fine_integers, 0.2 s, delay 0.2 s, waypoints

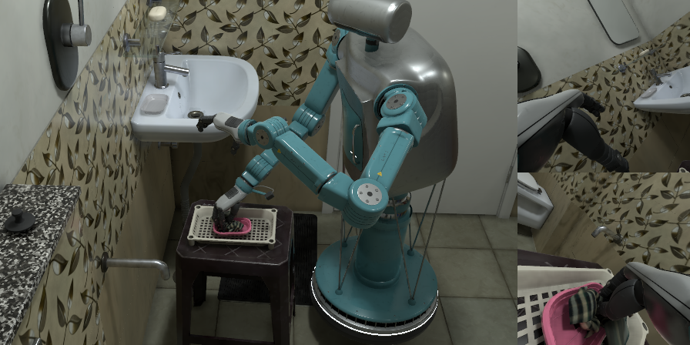R 560 5 576, 20 7 -98, 92 34 21, 0, tips 13 36 125, 22 48 125, 5 49 126. L 575 126 987, 25 -51 -82, -70 49 -52, 91, tips 15 6 124, 21 -100 126, 4 -100 126. Base. Camera 706 1509 1849, -14 -81 -58, -99 17 1
56046,531,57567,17184,24704,2630,0,1334,3628,12517,2170,4846,12509,513,4930,12584,57518,12592,98738,-12824,27022,-9312,9079,1456,612,12448,2087,-9962,12580,397,-9971,12572,0,0,0

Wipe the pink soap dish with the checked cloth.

55155,-856,57560,17190,24690,2677,26,1901,7368,10714,1779,2503,11295,489,3719,11905,57463,12504,98684,-12814,27026,-9318,9045,1464,531,12446,2081,-9889,12577,401,-9989,12571,-5,-61,-6
